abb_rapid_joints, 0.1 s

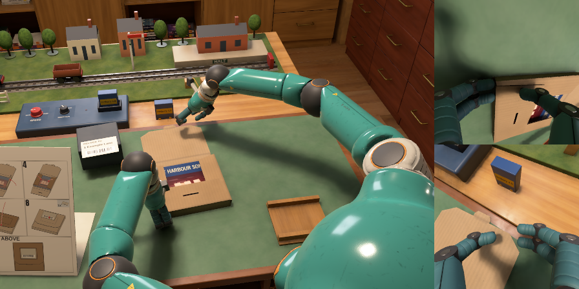R joints 85 63 -62 52 -101 53 -66, 733 -448 27, 51 -4 -86, -23 -97 -9, 31, tips 0 -25 130, 12 23 130, -12 23 130. L joints 99 23 -69 65 -98 69 21, 572 -108 16, 8 -33 -94, 75 -60 27, 36, tips 0 27 127, 12 -26 130, -12 -25 131. Torso joints 413. Base. Camera 7 483 920, 42 -64 -65, -83 -55 0
T_ROB_R: MoveAbsJ [84.6,63.3,-61.6,51.9,-100.7,52.9,-65.8], vmax, fine, tool0;
T_ROB_R: g_MoveTo 30.9;
T_ROB_R: Set_thumb [0.0,-24.6,129.5];
T_ROB_R: Set_index [11.5,23.3,130.4];
T_ROB_R: Set_middle [-11.5,23.4,130.4];
T_ROB_L: MoveAbsJ [99.5,22.5,-68.6,65.4,-97.7,69.5,21.5], vmax, fine, tool0;
T_ROB_L: g_MoveTo 36.0;
T_ROB_L: Set_thumb [0.0,27.4,127.4];
T_ROB_L: Set_index [11.5,-25.9,130.5];
T_ROB_L: Set_middle [-11.5,-25.4,130.7];
Set_torso [413.3];
Set_base [0.0,0.0,0.0];

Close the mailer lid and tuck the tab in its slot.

T_ROB_R: MoveAbsJ [83.6,61.7,-61.6,49.6,-100.6,51.1,-67.1], vmax, fine, tool0;
T_ROB_R: g_MoveTo 30.5;
T_ROB_R: Set_thumb [0.0,-24.6,129.2];
T_ROB_R: Set_index [11.5,23.0,130.4];
T_ROB_R: Set_middle [-11.5,23.1,130.5];
T_ROB_L: MoveAbsJ [99.2,21.9,-68.8,64.2,-97.5,69.4,20.8], vmax, fine, tool0;
T_ROB_L: g_MoveTo 33.8;
T_ROB_L: Set_thumb [0.0,27.2,129.7];
T_ROB_L: Set_index [11.5,-24.0,130.2];
T_ROB_L: Set_middle [-11.5,-23.7,130.2];
